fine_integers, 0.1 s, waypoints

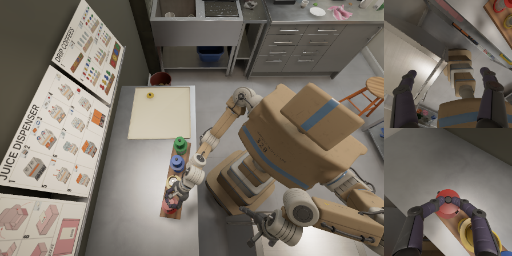R 599 -148 188, 64 -1 -76, -1 -100 0, 11, tips 0 -14 146, 0 14 147. L 383 144 359, 0 0 -100, 0 -100 0, 126, tips 0 75 146, 0 -74 147. Base. Camera 567 -12 1134, -29 -36 -89, -79 62 0
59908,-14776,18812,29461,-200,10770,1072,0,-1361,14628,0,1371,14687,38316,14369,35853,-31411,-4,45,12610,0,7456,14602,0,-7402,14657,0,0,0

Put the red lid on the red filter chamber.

59980,-14788,18791,29399,-291,10716,0,0,-720,14337,0,484,14289,38319,14292,35851,-31412,-5,29,12610,0,7456,14602,0,-7402,14657,9,40,-6
